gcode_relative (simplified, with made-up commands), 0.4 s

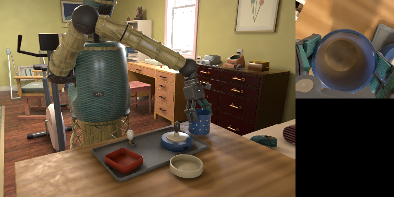R 575 456 81, 34 19 -92, 50 -87 1, 95. Camera 1493 42 443, -95 18 -27, 18 98 0

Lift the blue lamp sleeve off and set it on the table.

G91 G1 X0.4 Y-0.6 Z-12.7 A0.0 B0.0 C0.0 S87.0
